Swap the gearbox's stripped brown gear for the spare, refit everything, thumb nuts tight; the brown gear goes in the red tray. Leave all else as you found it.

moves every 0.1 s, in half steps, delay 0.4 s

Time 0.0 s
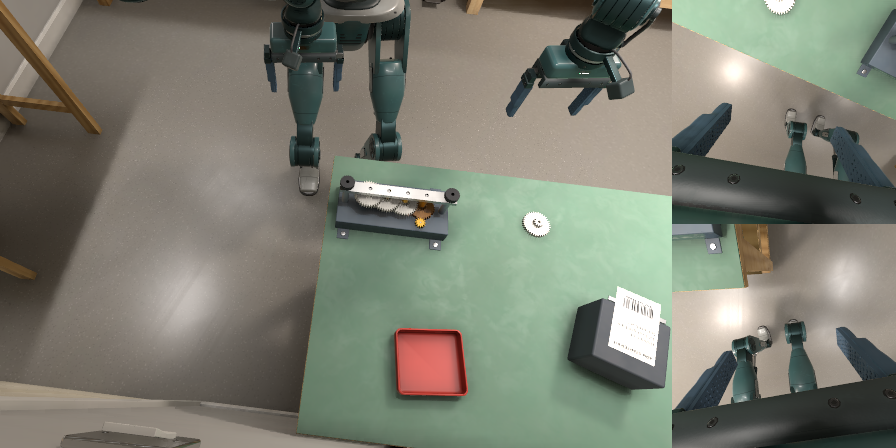C566 R490648392500600500400500494110e418605411 L600640373500600501400500494110e636596437

hold
B504499498
B516496494
B531491489
B544487485
B552485482
B555484480
B554484481
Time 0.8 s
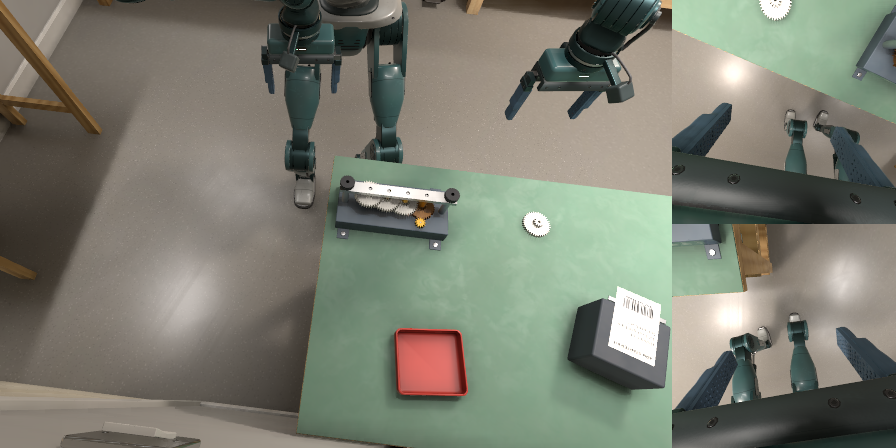C566 R488648389500600500400500495110e417605409 L598639368500600500400500495110e635596434

B546487484
B534490488
B519494492
hold
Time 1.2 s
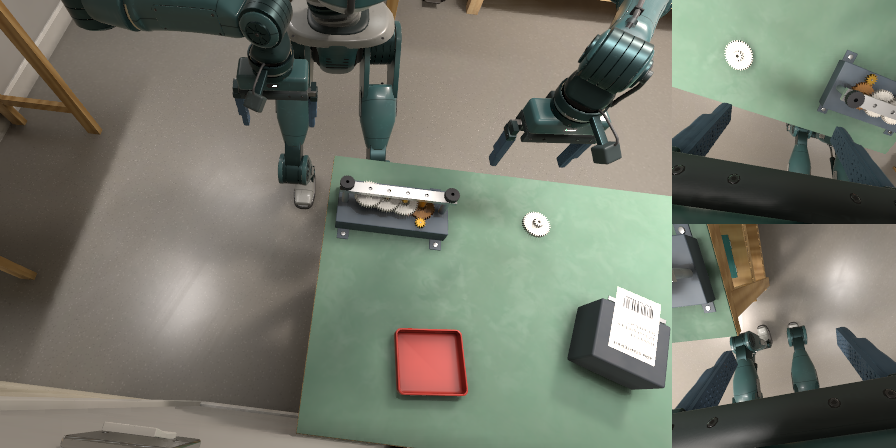C566 R477648367500600500400500500110e408605394 L585640341500600501400500501110e627596407

hold
hold
hold
hold
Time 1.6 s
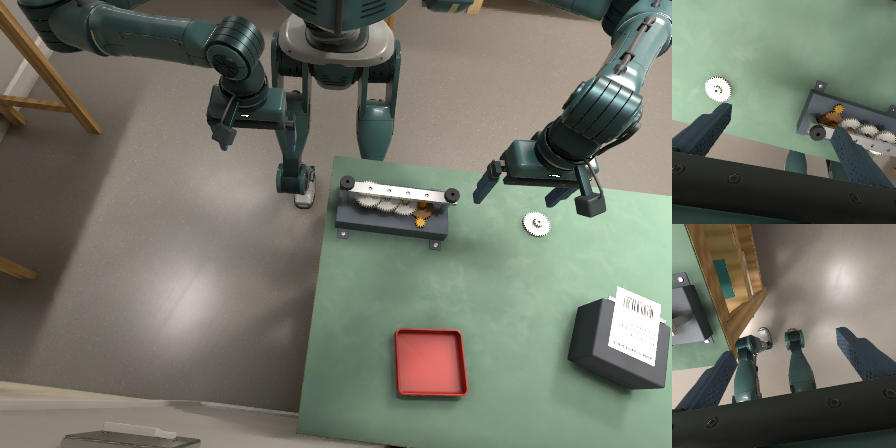C566 R470649355500600501400500503110e400605382 L577640325500600501400500504110e620595387

hold
hold
R512500497500508500460 L497504503500508500460
R525502492500516500460 L491508504500516500460
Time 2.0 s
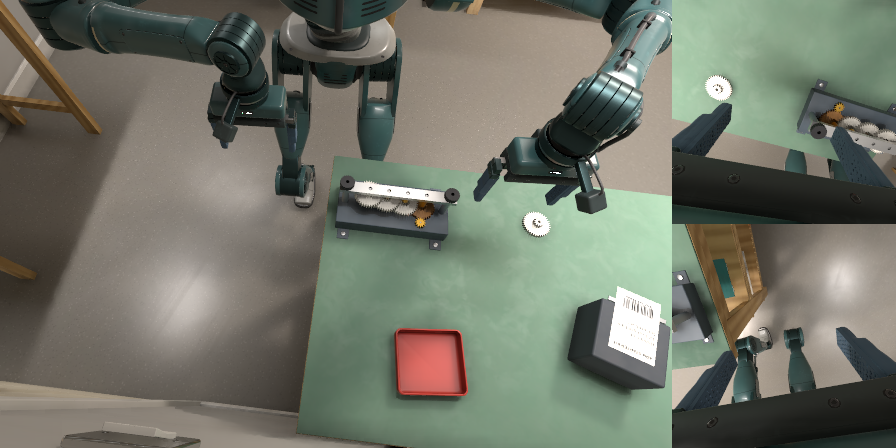C566 R470648356500600500400500503110e401605383 L577640327500600501400500504110e620596387

R542504486500524500460 L487512507500524500460
R553504483500532500460 L484514510500532500460
R559504482500536500460 L480514511500536500460
R559502482500538500463 L480514513500538500464
R559504480500538500500 L480516513500538500500
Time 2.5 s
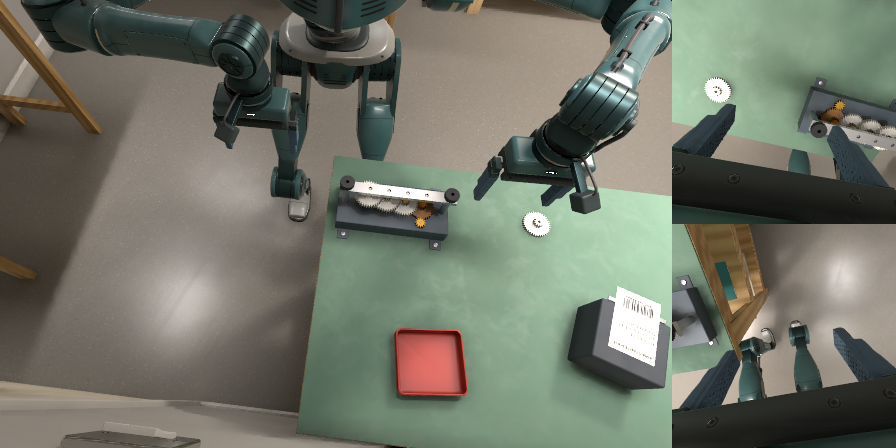C566 R473649355500600500400500509099e403605381 L577640327500600501400500510098e620596387

R559504480498538500500 L480516513498538500500
R559504482498536500500 L478514511500536500500
R559502482498536500500 L478514511500536500500
R559504480500536498500 L478516511500538500500e497502497
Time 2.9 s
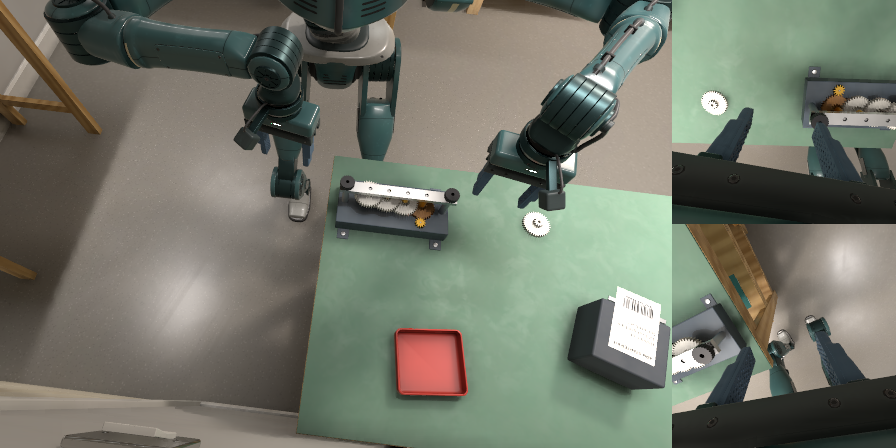C566 R484649351500600501406500534063e413604374 L573643329500600501406500534062e620597387

R559504480500538498500 L480516513500538500500e500498500
R559504482500536500500 L480514513500536500500
R557502482498534500500 L482514511500534500500
R546502485498528500500 L486512510500528502500
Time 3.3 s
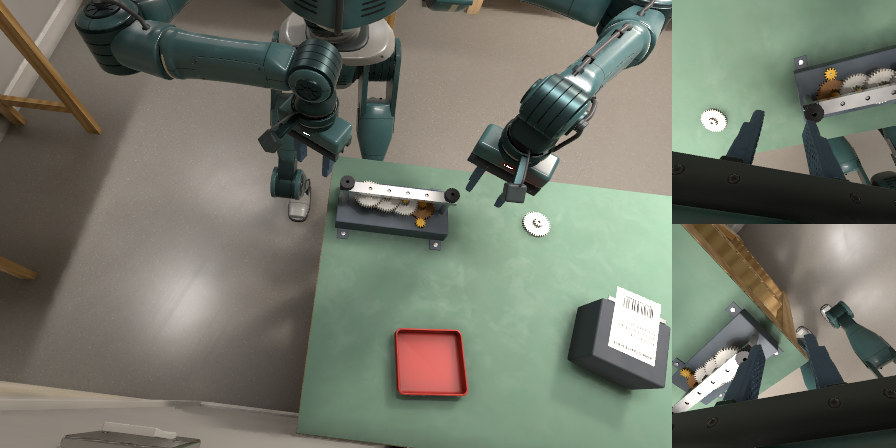C566 R497650347499600500419499558044e426603369 L568647332500600500419500559044e620599386

R531502491500526498500 L489508507500526500500
R515502494500554498500 L495504503500552500500
R504500499500586498500 L498500500500582500500
R500500500498604500500 L502500500500598500500e500502500
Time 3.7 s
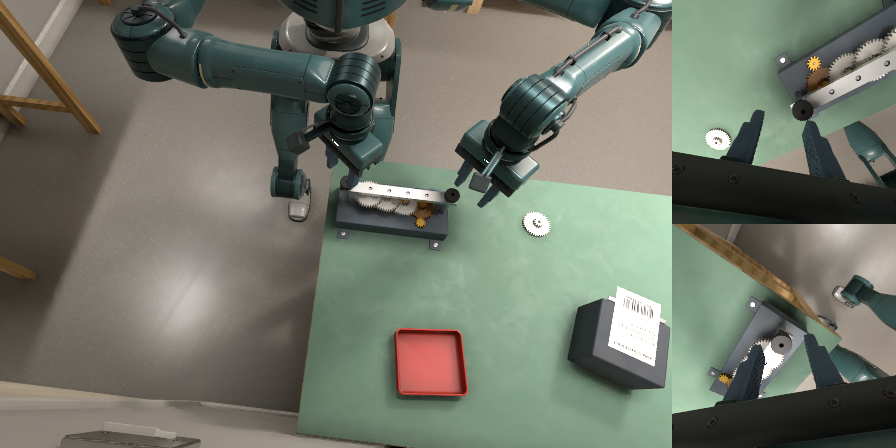C566 R510651343499600500437499578044e439603366 L564650335500600500438500578044e619599385

R498500500498608500500 L500500500500602500500
R500500500500608500500e499486502 L500500500500604500500
R500498500500608498500 L500500500500604498500
R500498500500608500500 L500500500500602498500e500500500
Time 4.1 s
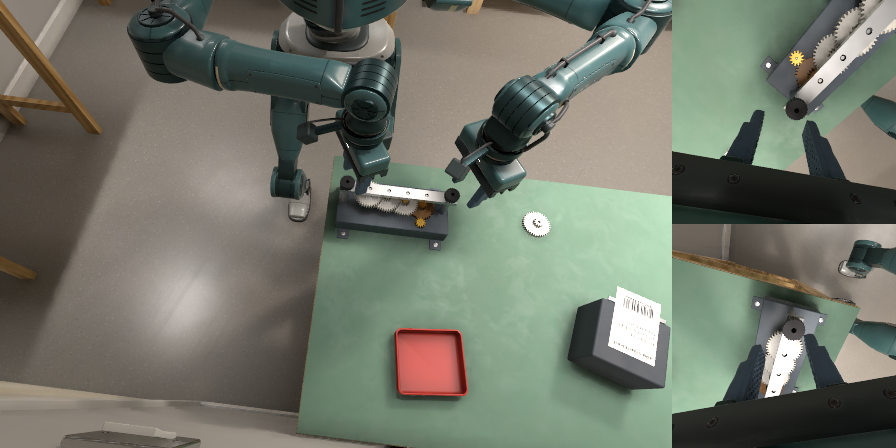C566 R514651342500600500473500596044e443602366 L563651336500600500472500596044e619601385

R500500500500608500500 L500500500500602500500
R500500500500606500500 L500500500500604500500
R500500500500606500500 L500500500500604500500
R500500500500608500500 L500500500500602500500e500500500
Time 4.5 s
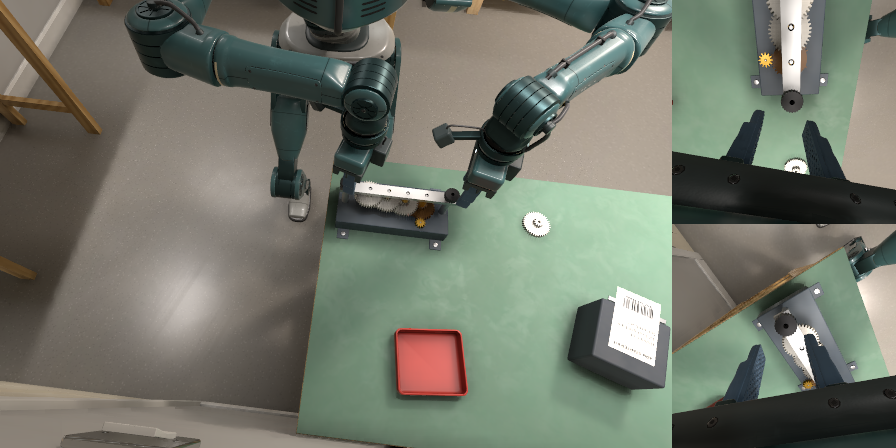C566 R514651342500600500549500587044e443600366 L563651336500600500545500589044e619602385

R500500500498608500500 L500500500500602500500
R500500500498608500500 L500500500498604500500
R500500500500608498500 L500500500498596500500
R500500500500608498500 L500500500500560498500
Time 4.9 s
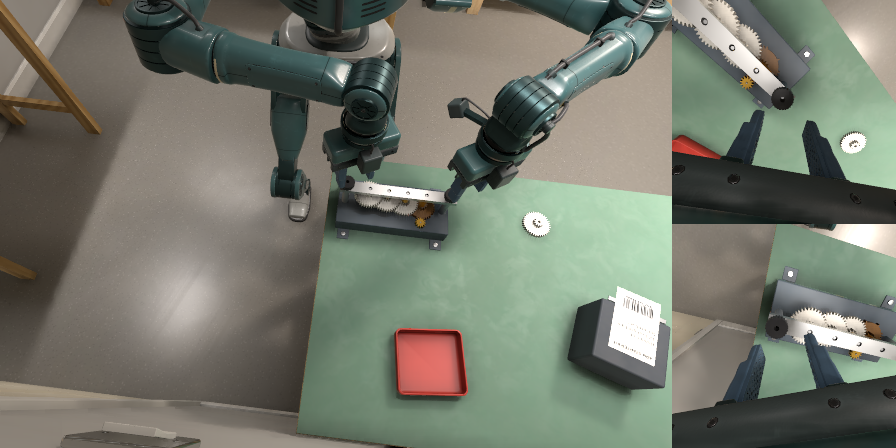C566 R514651342500600501596500527044e443599366 L563651336500600501594500534044e619603385

R500500500500608500500 L500500500500524498500
R500500500500608500500 L500500500500504500500
R500500500500600500500
R500500500500564500500
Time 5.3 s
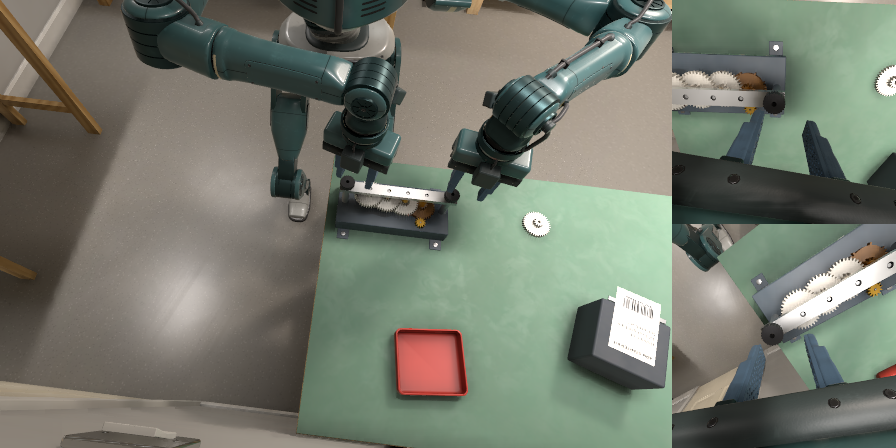C566 R514651342500600500587500450044e443597367 L563651336500600500592500462044e619604385

hold
R500500500
hold
R498500500 L498502500
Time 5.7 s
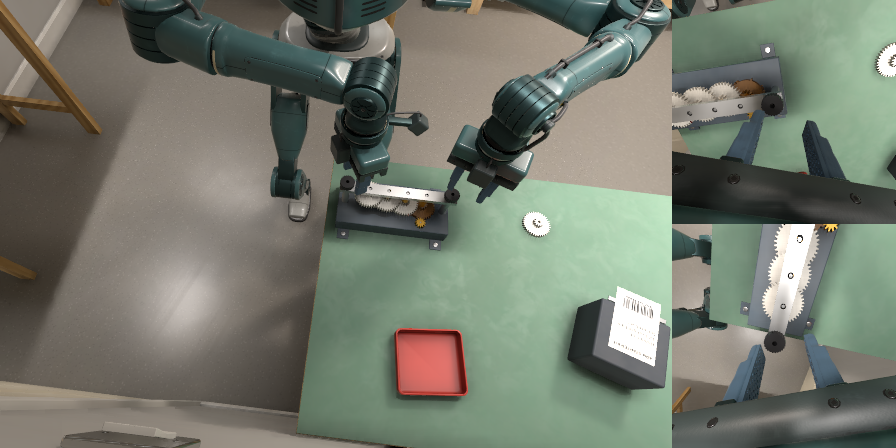C566 R514651342500600500528500404044e443595367 L563651336500600500588500452044e619604385

R490504509 L493510506
R484510518 L488520511e500500500
R485522516 L487530513
R494534508 L489534513
R498540500 L494534508
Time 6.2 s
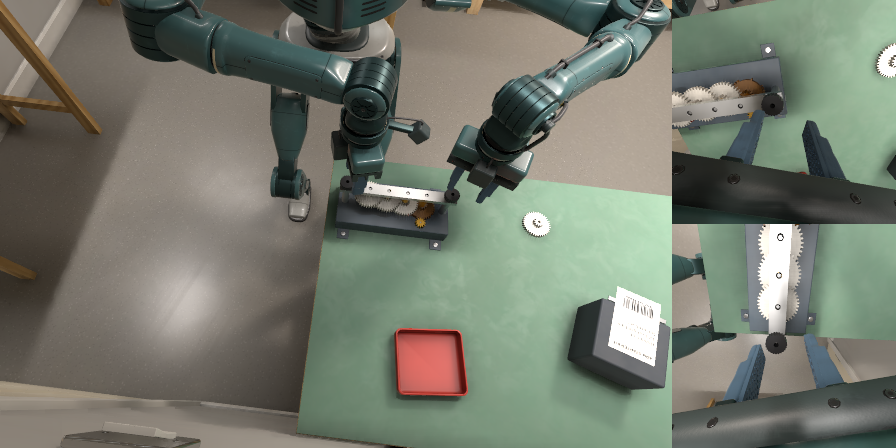C566 R514651342500600500517500402044e443594367 L563651336500600500588500453044e619604385

R500534500500500500460 L497528503500500500460
R500520500500500500460 L498518500500500500460
R500510500500500500460 L500508500500500500460
R500504500500500500467
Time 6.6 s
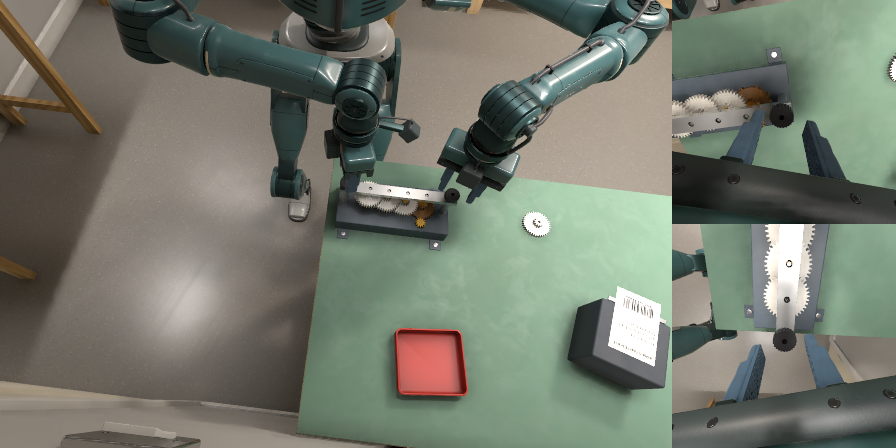C566 R511655345500600500518500402044e439596367 L560657338500600500588500453044e619605384

hold
hold
hold
hold
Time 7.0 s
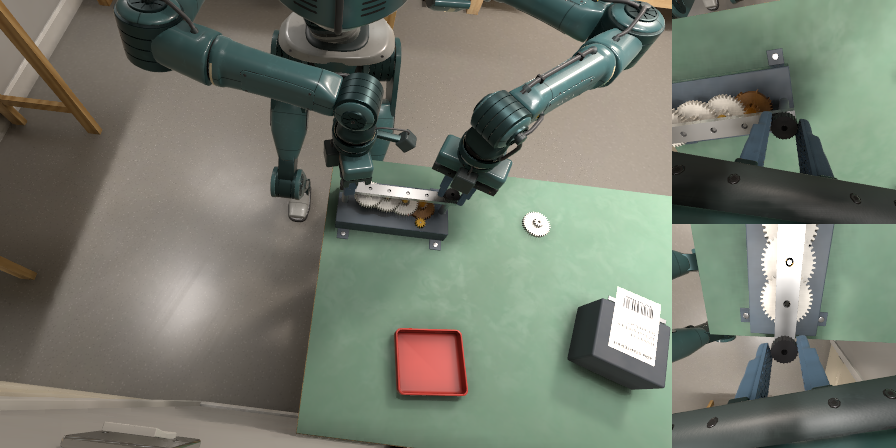C566 R511660344500600500517500402027e439598367 L560661338500600500588500453027e619607384

R500502502500456500500 L500502500500458500500
R500502502500412500500 L500502500500414502500e498496499
R500502502500392500500 L500500500500394502500
R499502502500390502500 L500500500500392502500
R499502502500390502500 L500500500500392502500
R499502502500390502500 L500500500500392502500e503496503
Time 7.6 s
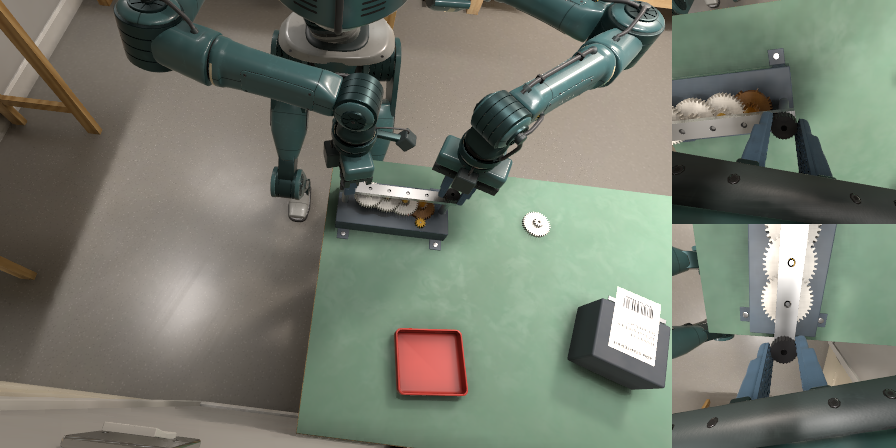C566 R511660344500600500528500404026e439599367 L560661338500600500593500463027e619607384

R499502502500388502500 L500500500499392502500
R499502502500390502500 L500500500499392502500
R499502502500390502500 L500500500499392502500e503494503
R499502502500390502500 L500500500499394502500
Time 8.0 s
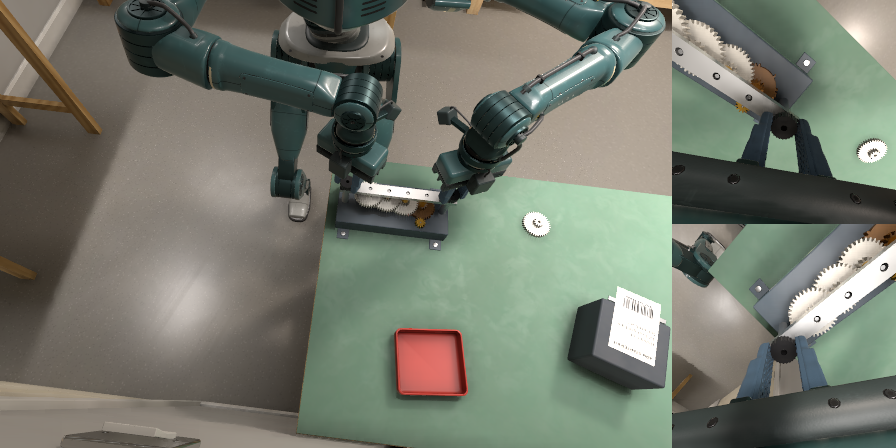C566 R511660344501600500588499452026e439601366 L560661338501600500592499539027e619607384

R499502502500388502500 L500500500499394502500
R499502502500390502500 L500500500499392502500
R499502502499390502500 L500500500499392502500
R499502502499390502500 L500500500498394500500e503494503
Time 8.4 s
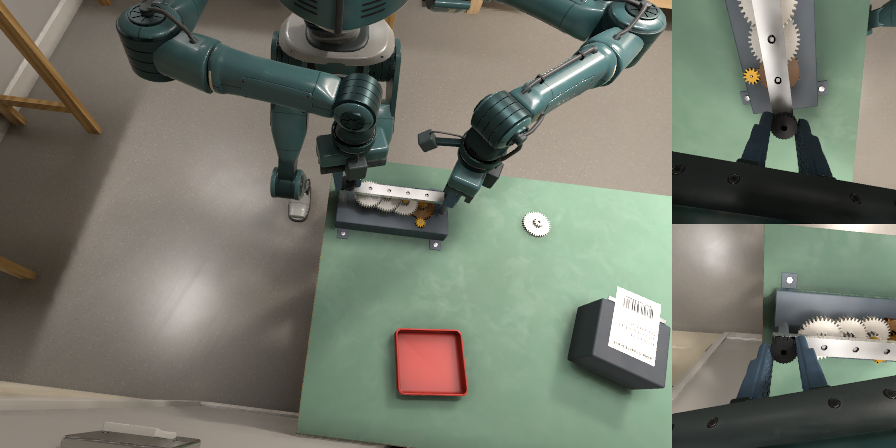C566 R511660344501600500596499529026e439603366 L560661339501600501537499593027e619605384

R499502502499390502500 L500500500500394500500
R499502502499390502500 L500500498500392500500
R499502502499390502500 L500500498500392500500e500496500
R499502502500388502500 L500500498500392500500
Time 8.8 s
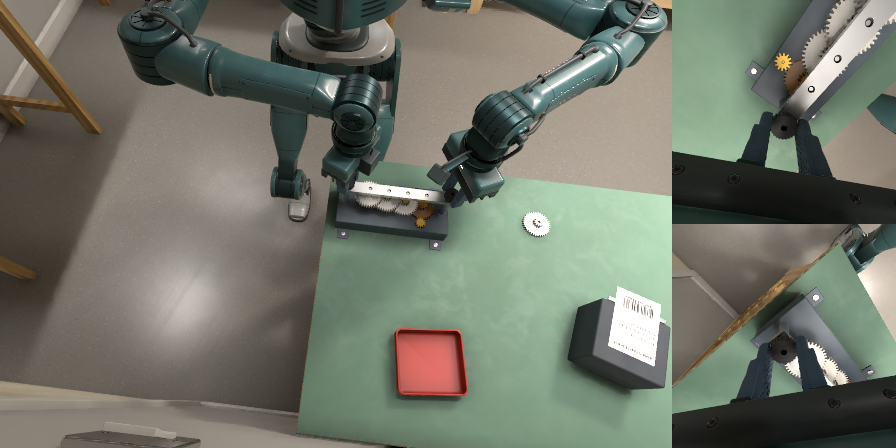C566 R511660344501600500546499589026e439604366 L560661339500600500461499592027e619606385

R499502502500388502500 L500500498500394500500
R499502502500390502500 L500500498500392502500e498496499
R498502500500390502500 L500500498500392502500
R498502500500390502500 L500500498499394502500
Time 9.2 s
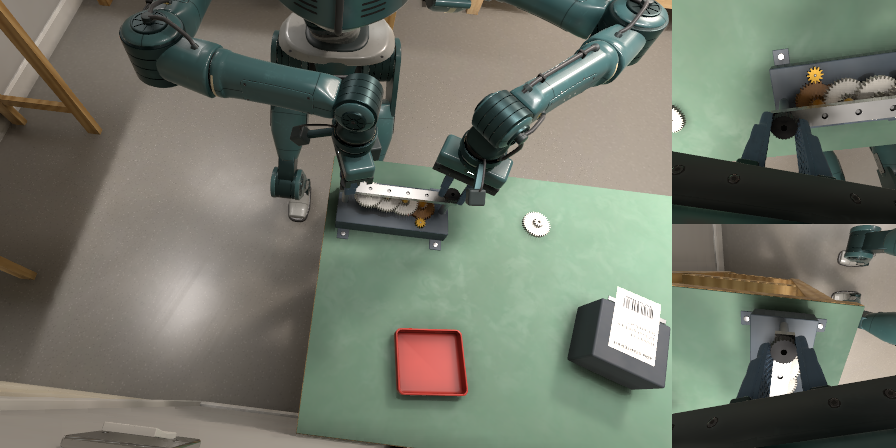C566 R511660344500600500468500595026e439605366 L560661339500600500407500537027e619605385

R498502500500390502500 L500500498499394502500
R498502500500392502500 L500500498499392502500e500492502
R498502500500392502500 L500500500499392502500
R498502500499390502500 L500500500499392502500
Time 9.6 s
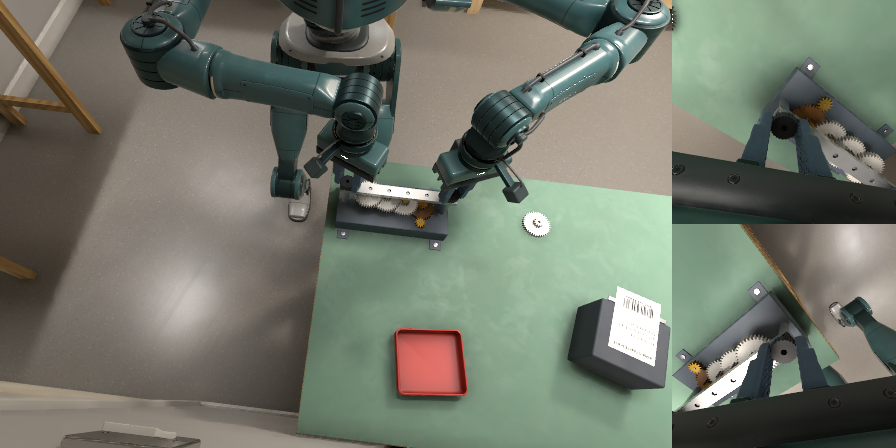C566 R511660344500600500410500543026e439606366 L560661339500600500408500461027e619604385

R498502500499390502500 L500500500499394502500
R498502500499398502500 L500500500498400500500
R498502500500436502500 L500500500498436500500e503494503
R498502500499474502500
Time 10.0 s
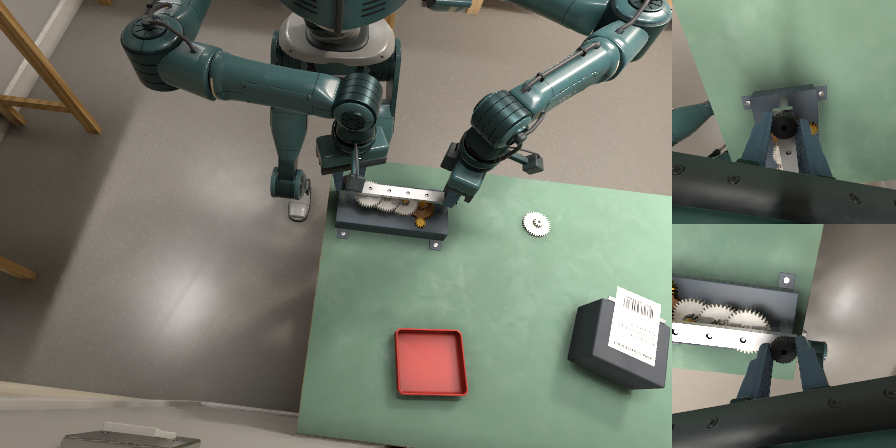C566 R511660344501600500406501466026e439607366 L560661339501600500463501407027e619603384

hold
hold
R499500502500502502511 L500498500500500500511
R499498502500508502500 L500498500500506500500
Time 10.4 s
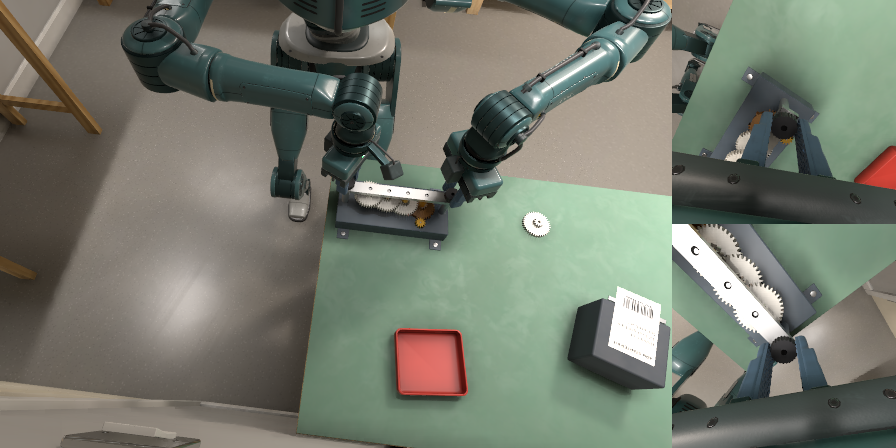C566 R511660344501600500448501415026e439608366 L560660339500600500528500404027e619603385

R500498500498544500500 L500498500498544500500
R501498498498582500500 L500498500498586500500
R500500498500602500500 L500500500500608498500
R500500500500606500500 L500502500500612498500e500498500
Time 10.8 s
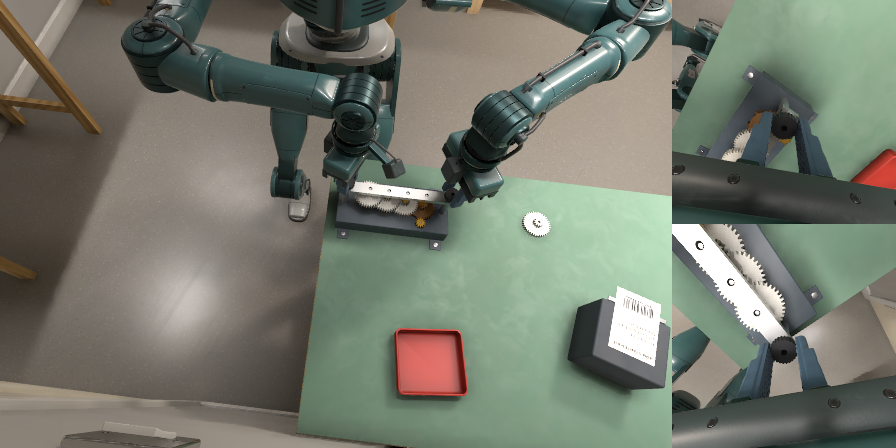C566 R511660344501600500450501414029e439608366 L560660339500600501529501404031e619602385

R500500500500606500500e502490500 L500500498500612500500
R500500500500604500500 L500498498500610500500
R500500500500604500500 L500502500500610500500
R500502500498606500500 L500502500500610498500
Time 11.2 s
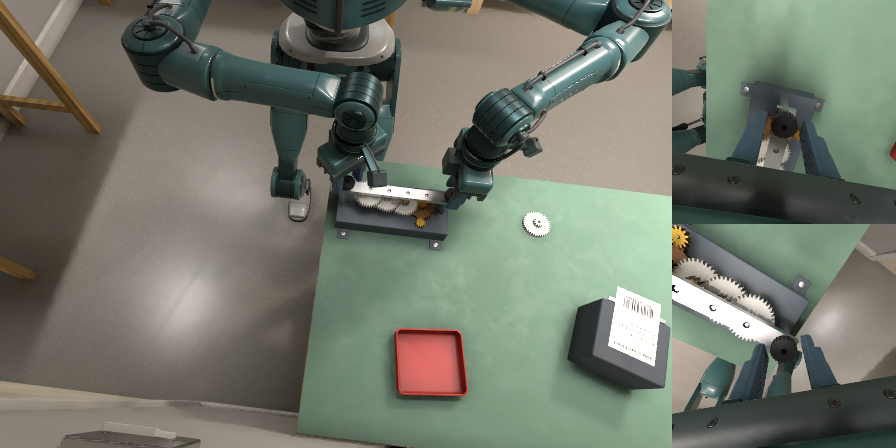C566 R511660344500600500415500448037e439607366 L560660339500600500478500402038e619604385

R500500500498606500500 L500500500500610498500
R500500500500606498500 L500500502500612500500
R500500500500606498500 L500500500500610500500
R500500500500606500500 L500500500500610498500e498500499
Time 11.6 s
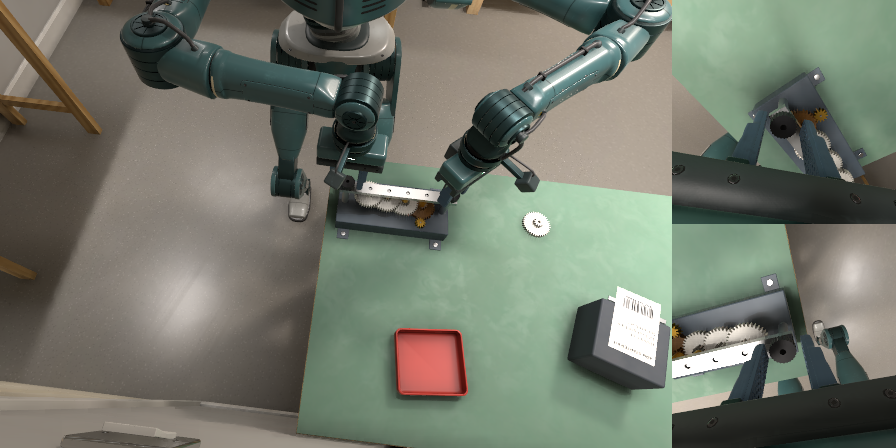C566 R511660344500600500403500522037e439606366 L560660339500600500414500449038e619603385

R502500500500606500500e502488501 L500502500500612498500
R500500500500606500500 L500500500500612500500
R500498500498606500500 L500498500500610500500
R500500500500606500500 L500500500500610498500e500498500
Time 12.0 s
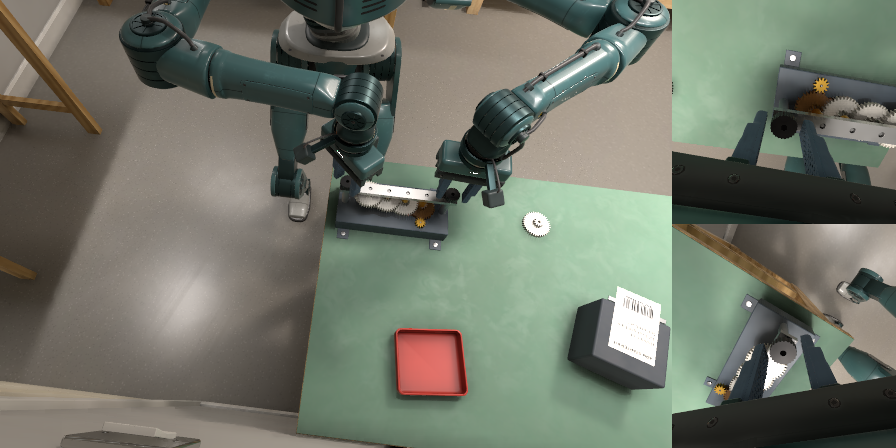C566 R511660344500600500446500584037e439605366 L560660338499600500404500527038e619605385

R500500500500604498500 L500502500500610498500
R500500500500604498500 L500500500500610500500
R500500500500606500500 L500500500500610500500e500500500
R500500498500606500500 L500500500500610498500
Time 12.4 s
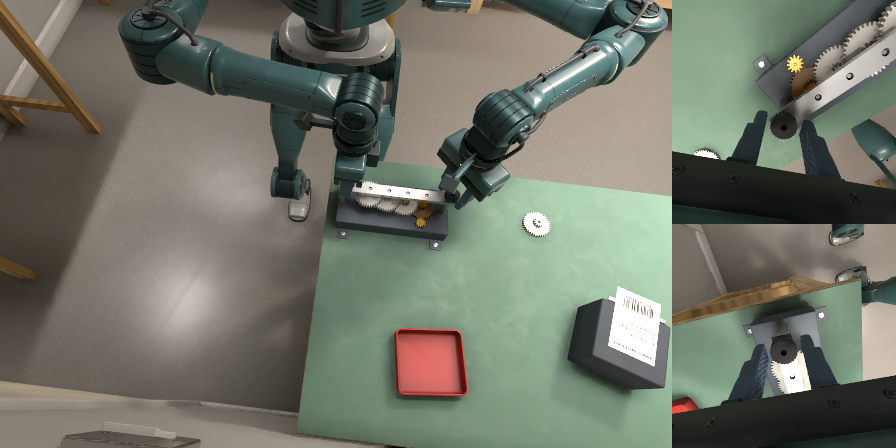C566 R511660344499600500521500598037e439603366 L560660339499600500454500589038e619606385

R500500498498606500500 L500500500500612498500
R500500500500606500500 L500500500500612500500
R502500501500604500500 L500500500500610500500e500500500
R500502500500606500500 L502502500500610500500
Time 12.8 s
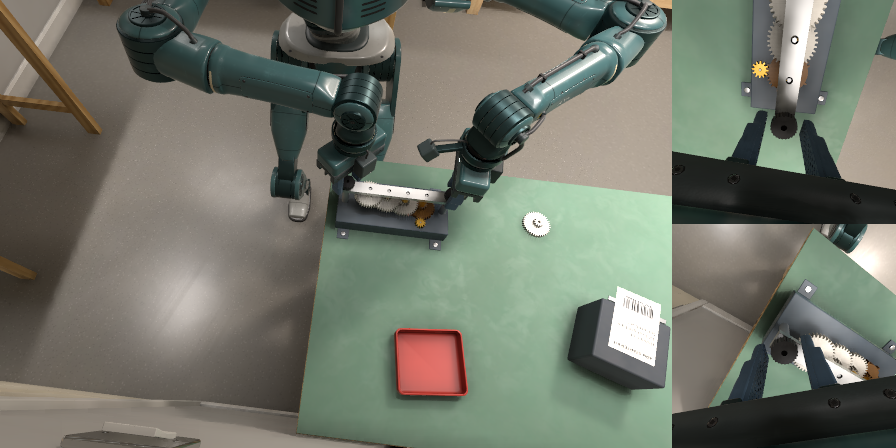C566 R511660344500600501583499555037e439603366 L560660339500600500532500595038e619606385

R500502500500606500500 L500500500500610500500
R500500500500606500500 L500500500500610498500e500500500
R500498500500606500500 L500500500498612499500
R500500498500598500500 L500500500500604500500
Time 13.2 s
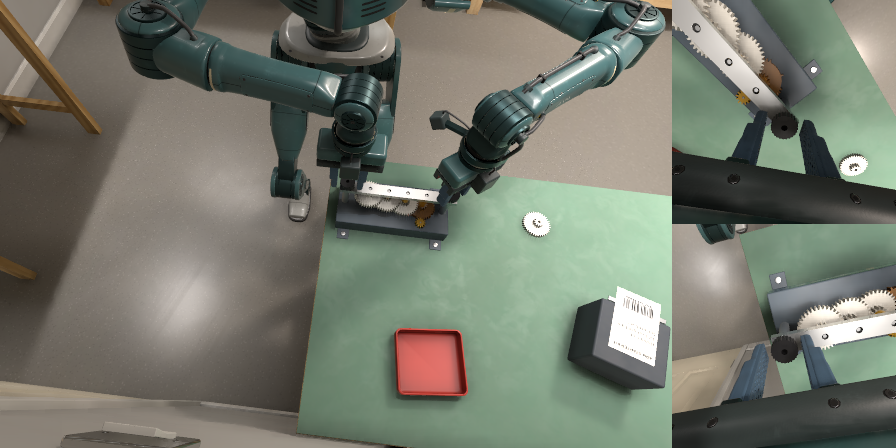C566 R511660344500600500598500481037e439601366 L560660339500600500591500541038e619606384

R500500498500562500500 L500500500500566500500
R500500500500524500500 L500500500500524500500
L500500500500504500500
R500500500500500500485 L500500500500500500485
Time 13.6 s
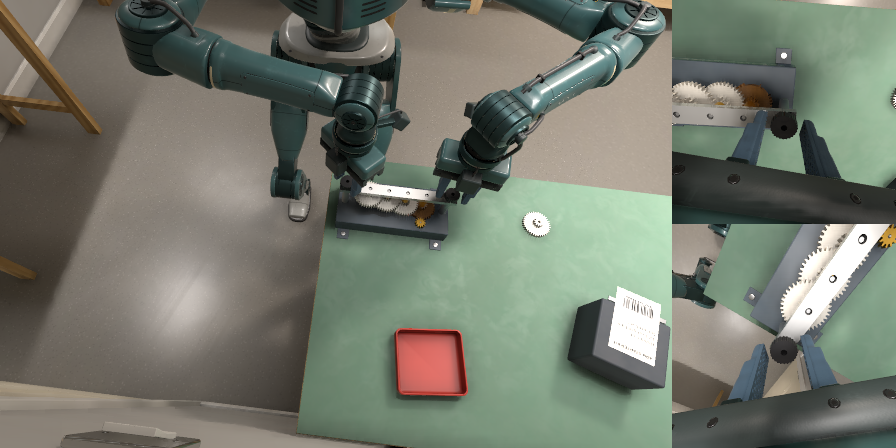C566 R511660344500600500557500418037e439600367 L560660338500600500593500462038e619606384

hold
hold
hold
R500500500500492498500 L500500500500492500500
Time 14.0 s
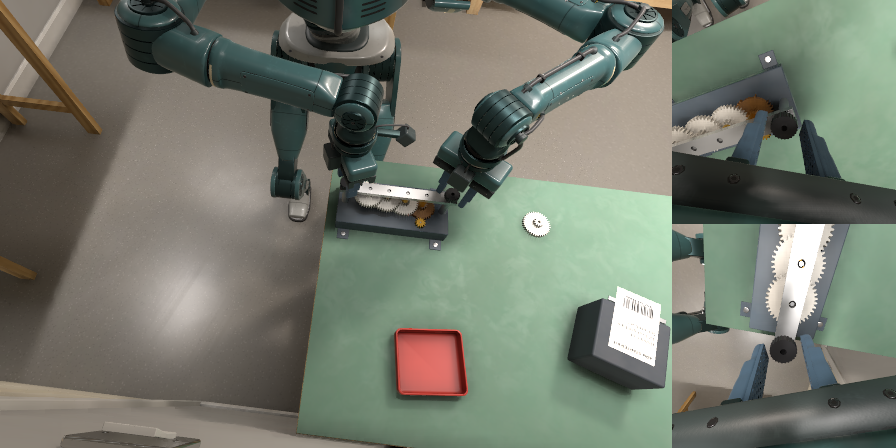C566 R511660344500600500531500405037e439599367 L560660339500600500578500437038e619607384

R500500500500456500500 L500500500500454500500e500496500
R500500500500418500500 L500500500500414500500
R500500500500398500500 L500500500500394502500
R500500500500394500500 L500500500500390502500e500492502
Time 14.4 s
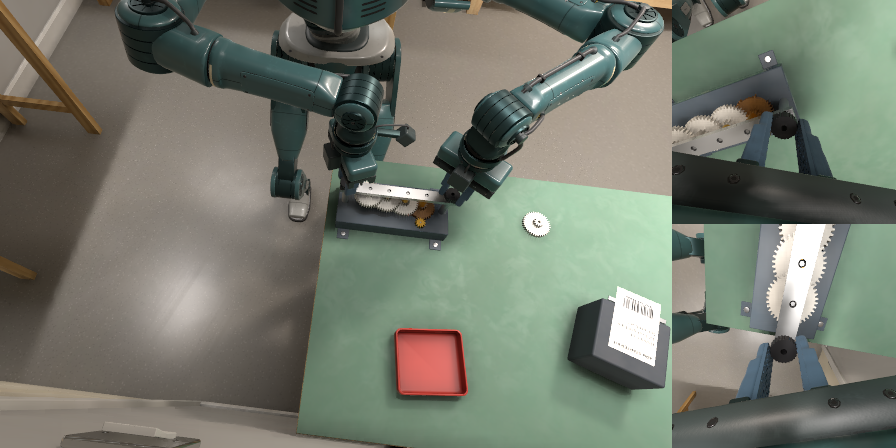C566 R511660344500600500532500405027e439599367 L560660339500600500578500437027e619607384

R500500500500394500500 L500500500500390502500
R500500500500394500500 L500500500500388502500
R500500500500394500500e500498500 L500500500500388502500
R500500500500396500500 L500500500500390502500
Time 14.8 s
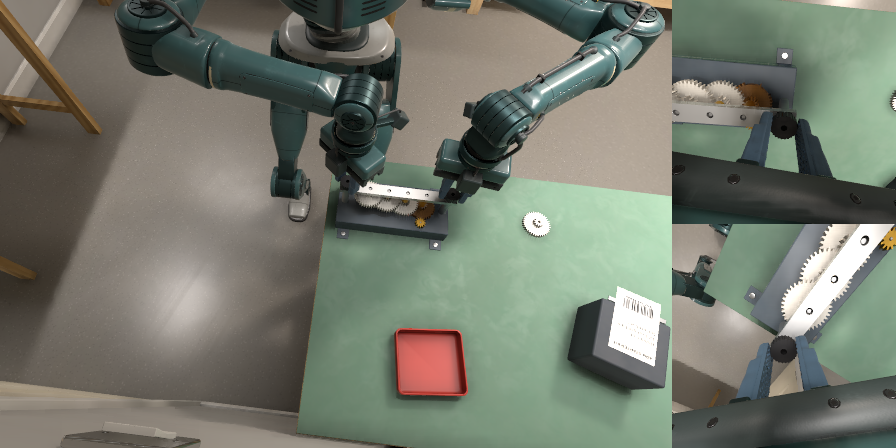C566 R511660344500600500573500432027e439600366 L560660339500600500599500484027e619607384

R498500500500396500500 L500500500500390502500
R498500500500394500500 L500500500500388502500e500498500
R498500500500394502500 L500500500498388500500
R498500500500394502500 L500500500498390500500
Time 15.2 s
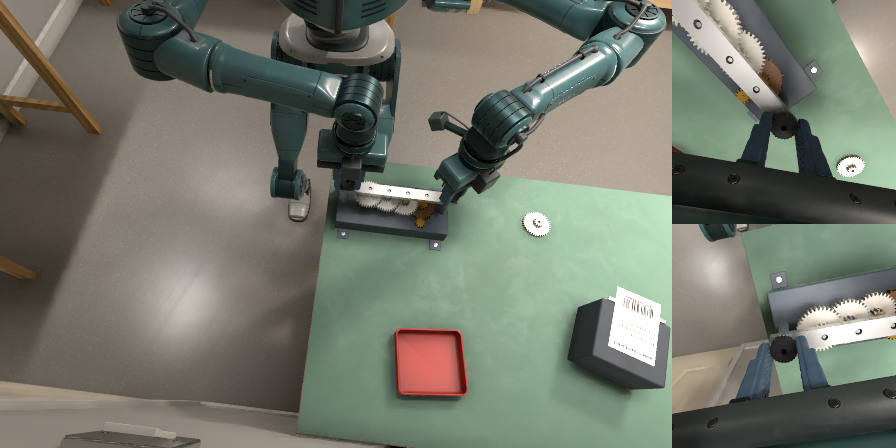C566 R511660344500600500600500503027e439602366 L560660339500600500579500561027e619606384

R498500500500394502500 L500500500500388500500e503494503
R498500500500394500500 L500500500500388502500
R498500500500394500500 L500500500500388502500
R498500499500394502500 L500500500500390502500
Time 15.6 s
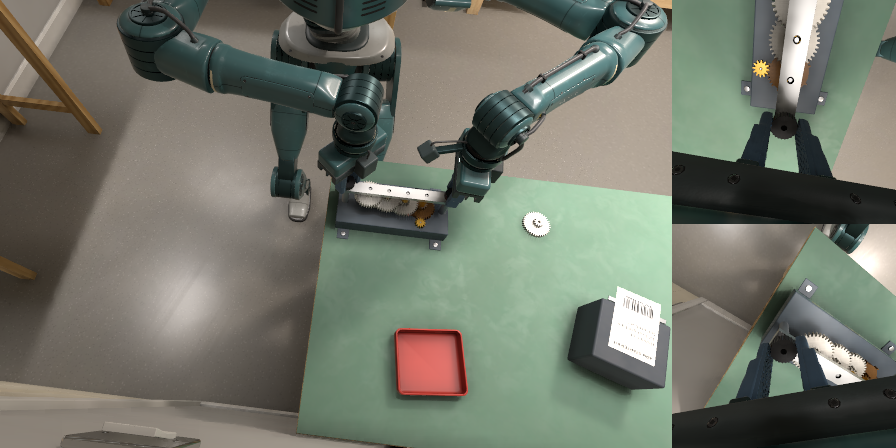C566 R511660344500600500570500572027e439602366 L560660339500600500510500599027e619606384

R498500499500394502500 L500500500500390500500e498492499
R498500499500394502500 L500500500500388500500
R498500499500394500500 L500500500500388502500
R498500499500394500500 L500500500500390502500
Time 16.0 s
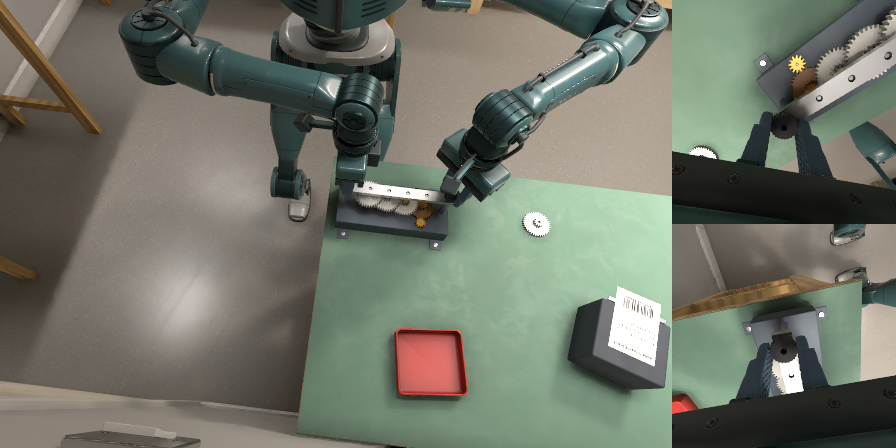C566 R511660344500600500499500600027e439604366 L560660339500600500434500576027e619605385

R498500499500394500500 L500500500500390502500e500492502
R497500497500394502500 L500500500500388502500
R497500497500394502500 L500500500500388502500
R499500496498394500500 L500500500500388502500
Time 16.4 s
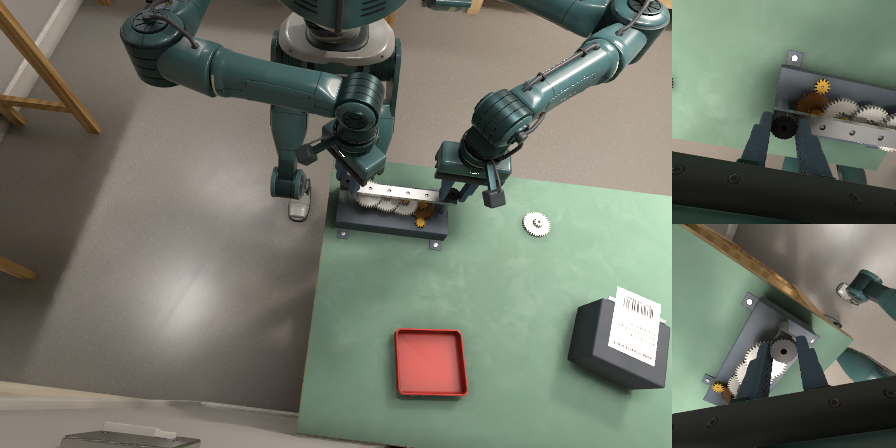C566 R511660344500600500429500571027e439605366 L560660339500600500400500504027e619604385

R499500496498396500500 L500500500499390502500
R500500498500394500500 L500500500498390500500e500492502
R500500498500394500500 L500500500500390500500
R500500498500402500510 L500498500500396502510
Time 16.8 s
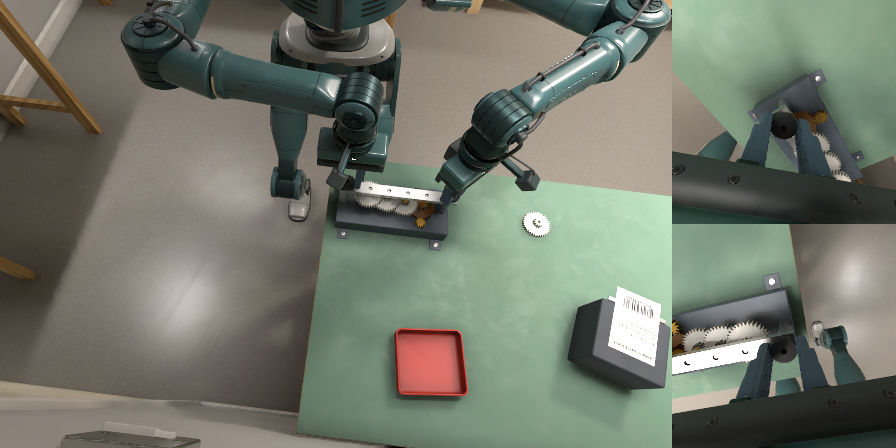C566 R511660344500600500400500500027e439606366 L560660339500600500428500430027e619604385

R500498498500438500500 L500498500499434502500
L500498500500474500500
R500498500500496500500 L500498500
hold
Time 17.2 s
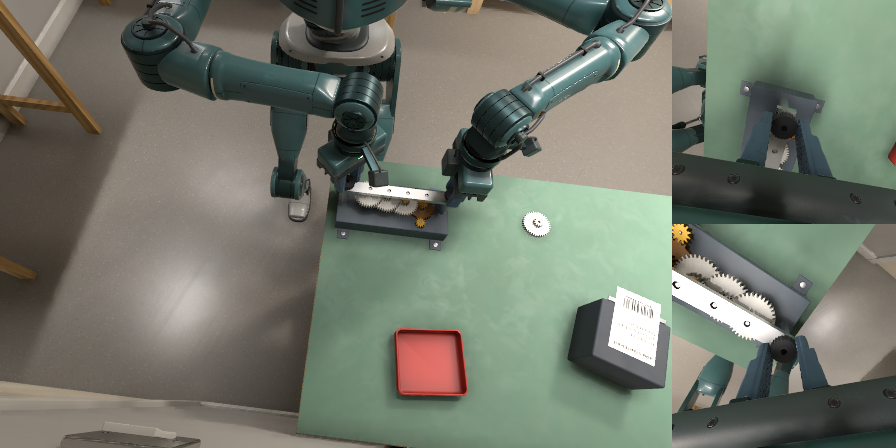C566 R511660344500600500428500430027e439607366 L560660339501600500501500400027e619603385

hold
hold
hold
hold
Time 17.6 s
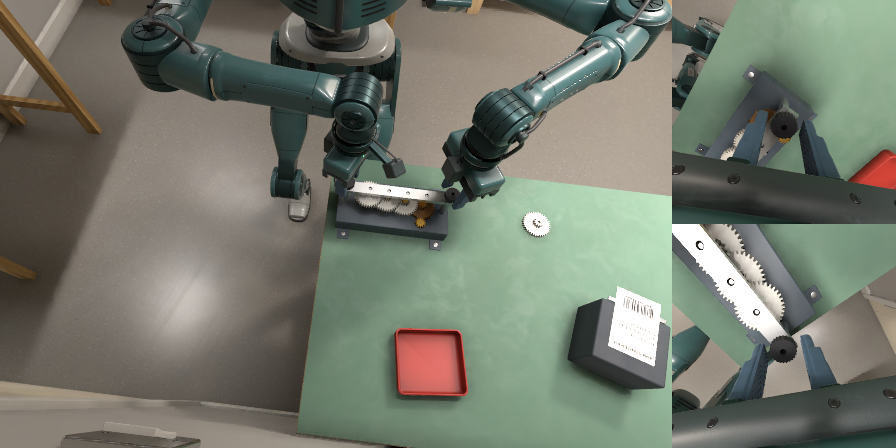C566 R511659344500600500450500413037e439607366 L560660339500600500531500405037e619603385

hold
hold
R500500502
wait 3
R500500500500542500500 L500500500500546500500
R500500500500586500500 L500500500500590500500e500498500
R502500500500606500500 L500502500500610500500
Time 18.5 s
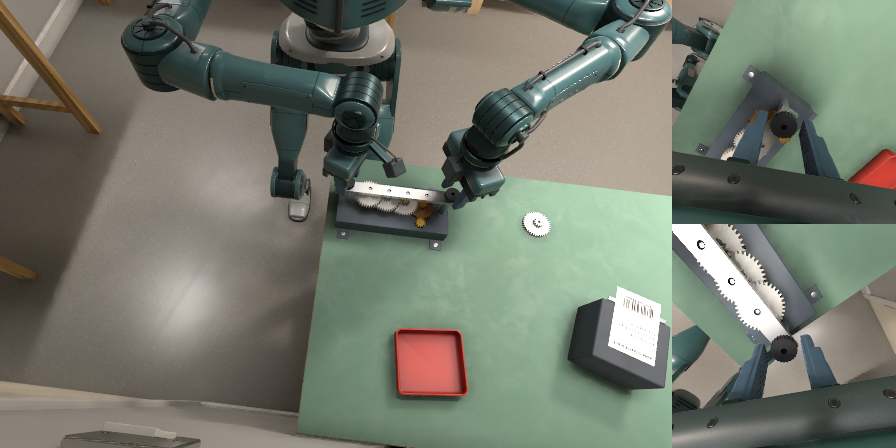C566 R511659344500600500450500413037e439607366 L560660339500600500530500405037e619603385

R502500500500606500500 L500500500500612500500
R500502500500606500500 L500502500500612500500
R500500500500606500500 L500500500500610500500e500502500
R500500500500606500500 L500500500500610500500
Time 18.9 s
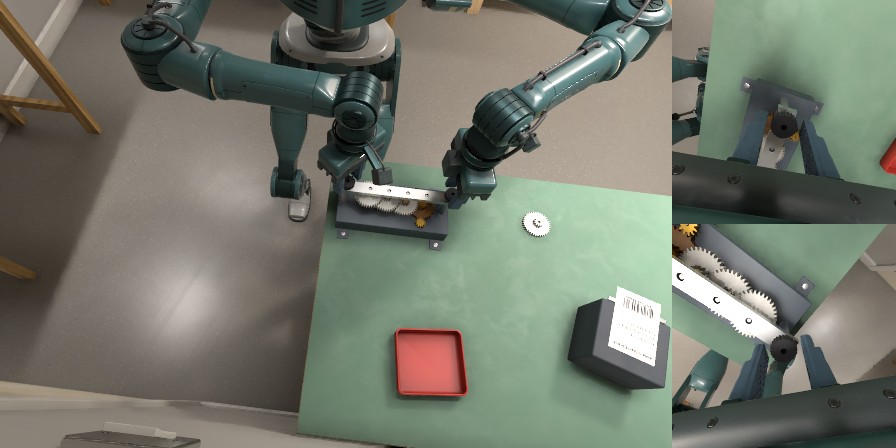C566 R511659344500600500420500439037e439607366 L560660339500600500489500401037e619603385

R500500500500606500500 L500500500500612500500
R500500500500606500500e500490500 L500500500500612500500e498500499
R500500500500606500500 L500500500500612498500
R500500500500606500500 L500500500500610498500
